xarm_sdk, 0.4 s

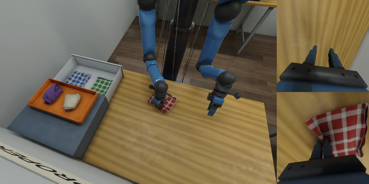R 458 4 14, -1 0 -100, -93 37 1, 11. L 455 314 131, 39 4 -92, 92 -5 39, 40. Base. Camera 909 60 885, -49 -22 -84, -35 94 -4
right.set_servo_cartesian([457.8, 4.4, 14.1, 179.5, 0.1, -111.8])
right.set_gripper_position(101)
left.set_servo_cartesian([455.4, 313.6, 130.9, 157.3, -3.3, 88.5])
left.set_gripper_position(364)
base.move(0.0, 0.0, 0.0)

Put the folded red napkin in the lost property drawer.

right.set_servo_cartesian([456.6, 4.9, 18.8, 179.3, -0.1, -111.8])
right.set_gripper_position(70)
left.set_servo_cartesian([455.7, 313.6, 138.6, 157.3, -3.3, 88.5])
